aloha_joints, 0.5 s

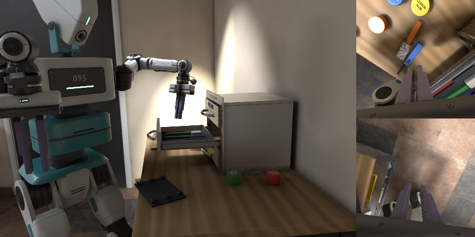R joints 101 56 -87 111 -80 99 87, 419 -252 209, 1 0 -100, -51 -86 0, 22. L joints 72 136 -77 119 -66 89 -99, 129 512 166, -1 -23 -97, 99 13 -4, 7. Torso joints 291. Base. Camera 1031 -428 417, -68 71 -20, 73 69 -4
[1.261, 2.379, -1.346, 2.081, -1.155, 1.549, -1.732, 0.05, 1.770, 0.974, -1.512, 1.937, -1.391, 1.734, 1.512, 0.17, 0.291, 0.000, 0.000, 0.000]

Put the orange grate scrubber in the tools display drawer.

[1.280, 2.367, -1.429, 2.079, -1.224, 1.504, -1.889, 0.23, 1.770, 0.974, -1.511, 1.937, -1.390, 1.735, 1.513, 0.17, 0.291, 0.000, 0.000, 0.000]
